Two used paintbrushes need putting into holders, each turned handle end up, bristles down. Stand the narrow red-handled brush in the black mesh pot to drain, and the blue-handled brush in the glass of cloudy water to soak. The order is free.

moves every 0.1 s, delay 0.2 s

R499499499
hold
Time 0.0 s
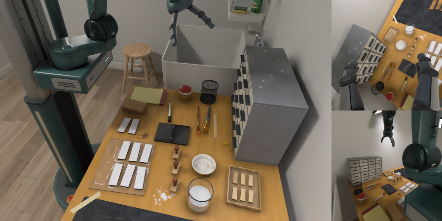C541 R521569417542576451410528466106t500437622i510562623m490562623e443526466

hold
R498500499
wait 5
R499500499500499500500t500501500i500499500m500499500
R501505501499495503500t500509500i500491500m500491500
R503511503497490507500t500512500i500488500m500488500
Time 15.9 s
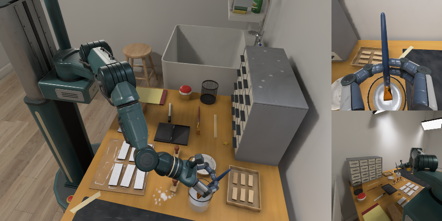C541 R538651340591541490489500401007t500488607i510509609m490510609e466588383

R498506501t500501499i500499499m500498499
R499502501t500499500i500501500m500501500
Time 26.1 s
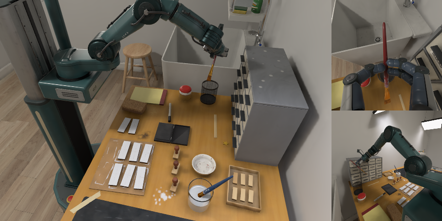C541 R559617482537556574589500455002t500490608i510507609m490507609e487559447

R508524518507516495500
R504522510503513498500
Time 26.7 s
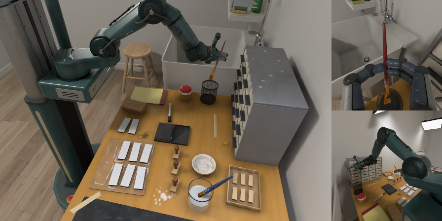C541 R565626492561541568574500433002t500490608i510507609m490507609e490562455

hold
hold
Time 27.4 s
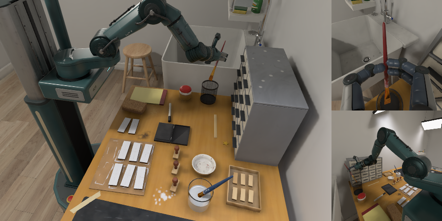C541 R565626492561541568574500433002t500490608i510507609m490507609e490562455

R498508497500501500500
R498518496
R497527495m500496498
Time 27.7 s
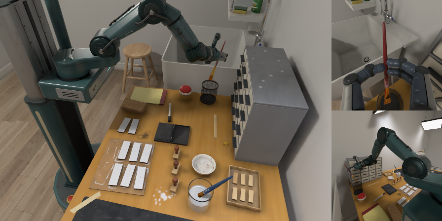C541 R565626492561541568574500433002t500490608i510507609m490507609e490562455

R496534494
R495538494
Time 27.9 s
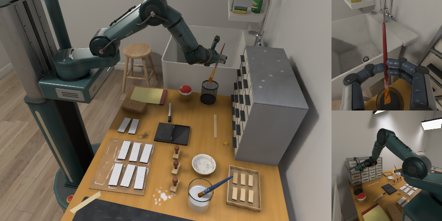C541 R565630491561541568574500433002t500490608i510507609m490507609e491564455

R495537494
R496531495
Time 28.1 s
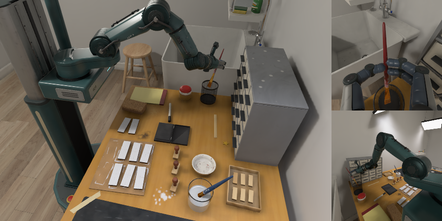C541 R564638490561541568574501433002t500490608i510507609m490507609e494569454

R496523496
R496516497499500500500
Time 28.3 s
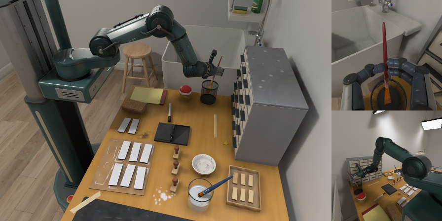C541 R564646489561541568574501433002t500490608i510507609m490507609e496575453

R497510498t500504498i500496498m500497499
R499506499t500501499i500499499m500499499
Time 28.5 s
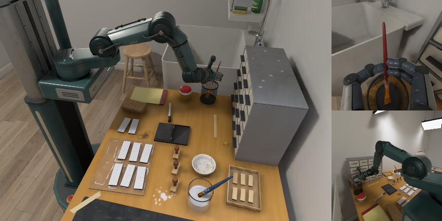C541 R563652488561541568574500433002t500490608i510507609m490507609e498579453

R499503499t500499500i500501500m500501500
Rt500498500i500502500m500502500
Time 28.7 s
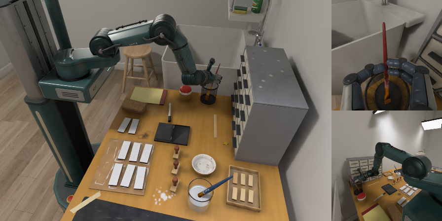C541 R563654488561541567574500433002t500490608i510507609m490507609e498581453

Rt500496500i500504500m500504500
Rt500493500i500508500m500508500
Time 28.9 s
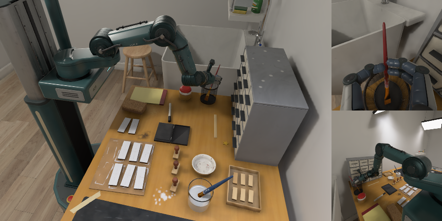C541 R563655488561541567574500433003t500490608i510507609m490507609e499582453

Rt500495500
hold
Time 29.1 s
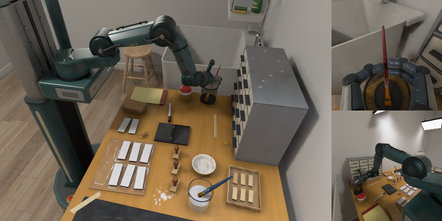C541 R563655488561541567574500433006t500488608i510509609m490509609e499582452

Rm500502500
Rt500493501i500507500m500507500
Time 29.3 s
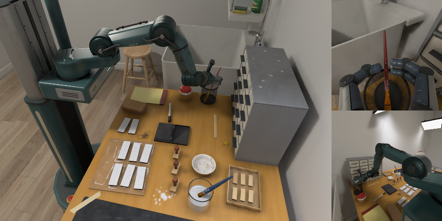C541 R563655488561541567574500433015t500484609i510513609m490514609e499582452

Rt500494500
hold
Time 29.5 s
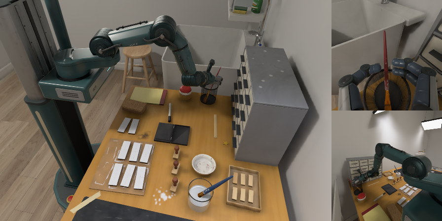C541 R563655488561541567574500433018t500483608i510515609m490516609e499582452

hold
hold
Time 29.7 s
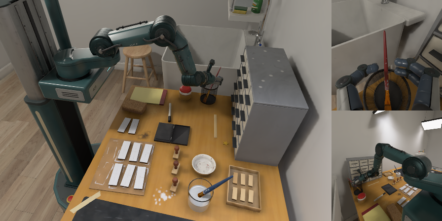C541 R563655488561541567574500433027t500478609i510520609m490520609e499582452

R498499499
R493494494
R487487487
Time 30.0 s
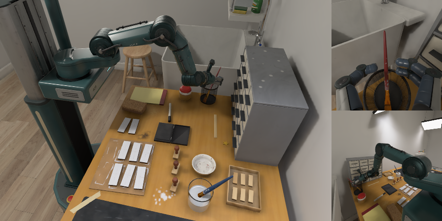C541 R563655488561541567574500433030t500477608i510521609m490522609e499582452

R481478478
R476469473
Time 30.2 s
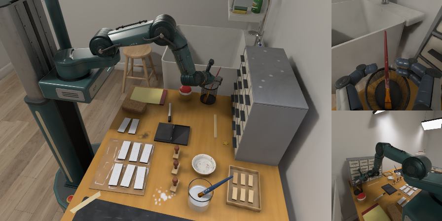C541 R561654486561541567574500433030t500477608i510521609m490522609e498581452

R474462472
R475458474
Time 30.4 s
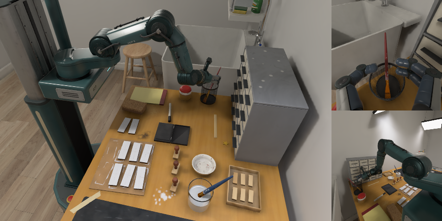C541 R557648481562541567574500432030t500477608i510521609m490522609e496576449

R478456477
R482455480
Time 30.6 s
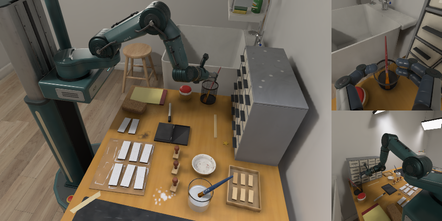C541 R551640476562541567573500432030t500477608i510521609m490522609e492567445

R486461486
R490470490
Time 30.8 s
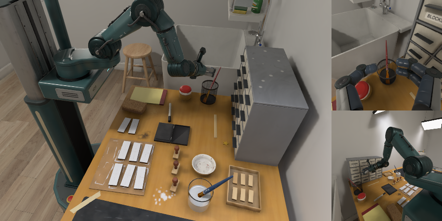C541 R547631471562541567573500432030t500477608i510521609m490522609e486559442

R495483494
hold
